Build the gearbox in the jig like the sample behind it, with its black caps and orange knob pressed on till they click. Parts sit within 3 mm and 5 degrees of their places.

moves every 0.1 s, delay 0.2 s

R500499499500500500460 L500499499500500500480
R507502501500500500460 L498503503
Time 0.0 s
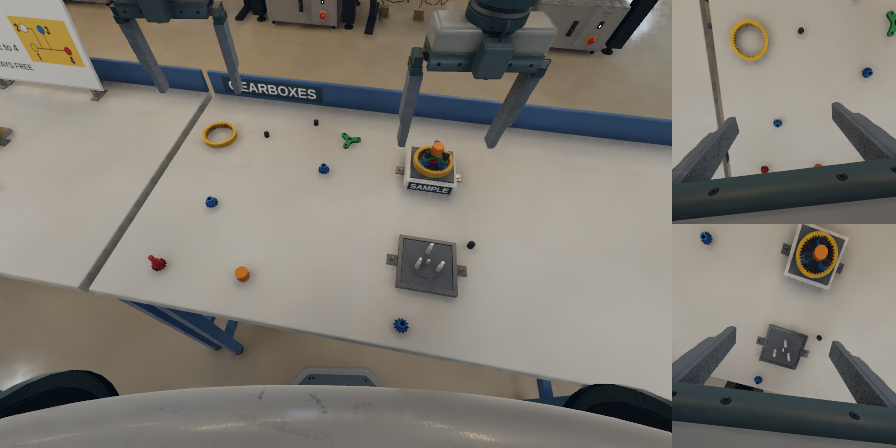C558 R542585342500600500600500498128e623529318 L436586378500600500600500498128e374530320

R517506504500500500460 L496510509
R531512509500500500472 L492521517
R545517513 L488530525
R556521516 L484538532
R563524518e537521468 L482543537
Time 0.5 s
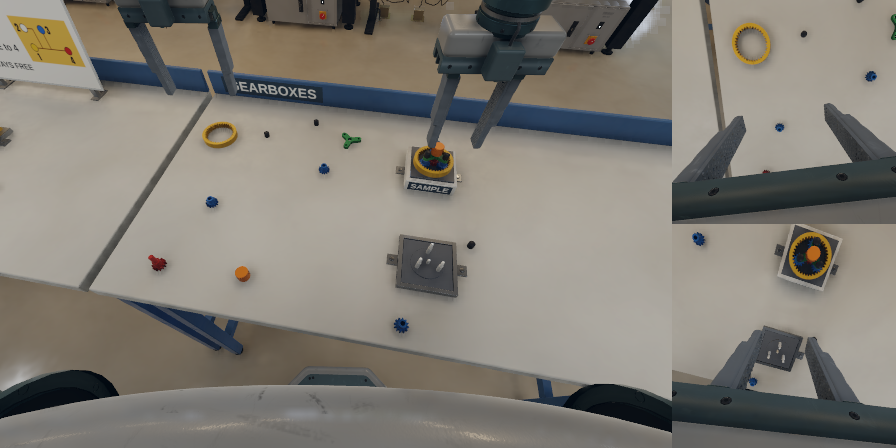C558 R549588344500600500600500498060e628532315 L434592382500600499600500498108e375533321

R566527519e536520466 L480547539
R566529520 L479549540
R562533518 L480551539
R554537516 L481553537e521528515
R543537512 L483553533e522527515
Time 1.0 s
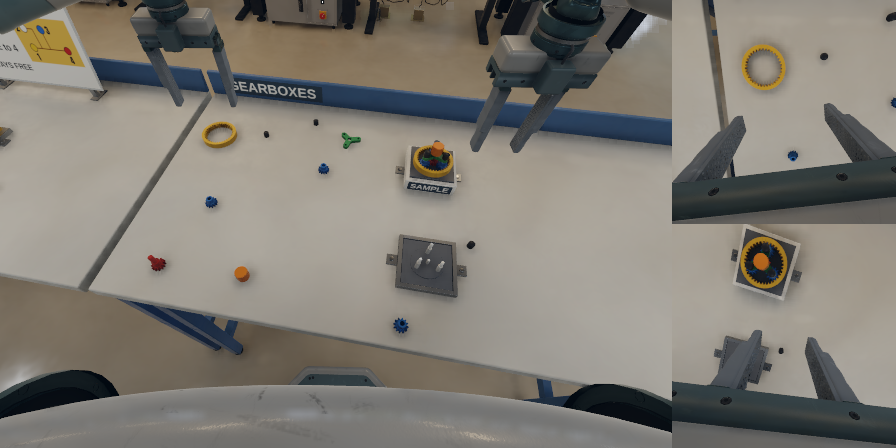C558 R574598352499600499600501498060e642540302 L426609397500600499600500498108e380543326

R531533508 L485551528e521525512
R520524505 L488544521
R510513502 L491535515
L494524509
hold
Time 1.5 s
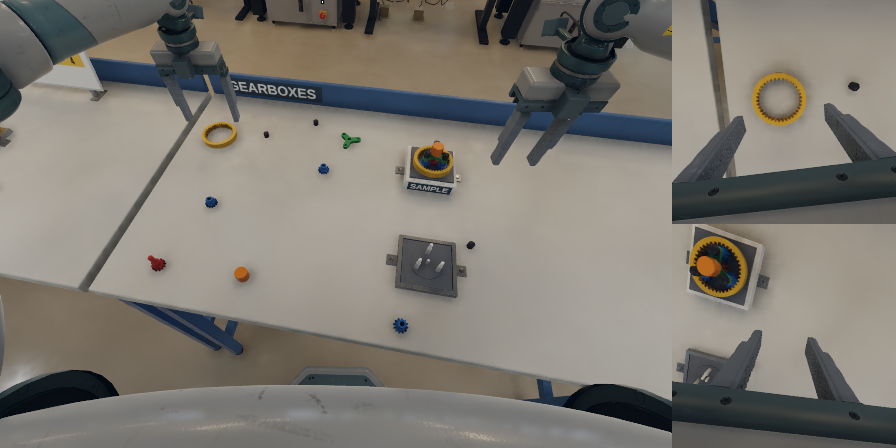C558 R586610356500600500600500498060e647546296 L421629408500600499600500498108e387552330

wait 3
L500499499
hold
L500498498
R499498498
hold
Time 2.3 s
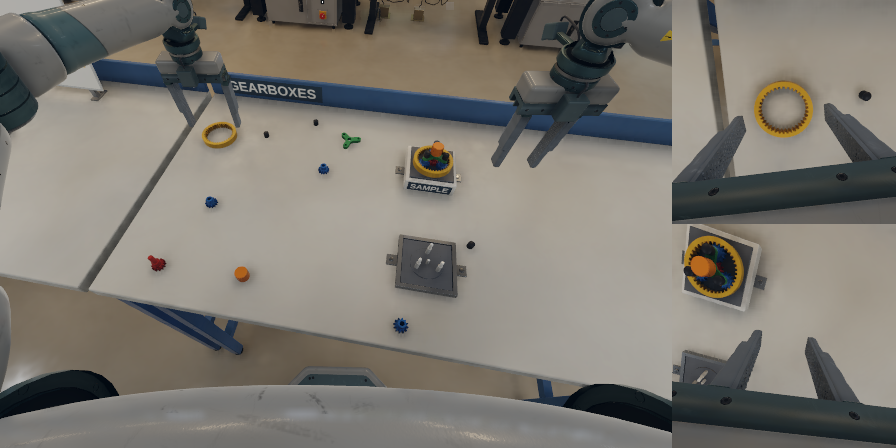C558 R586611356500600500600500498060e647546296 L420632410500600500600500498108e388554331

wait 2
L500500499
L499505499
L499511499
L499517498
L499520499
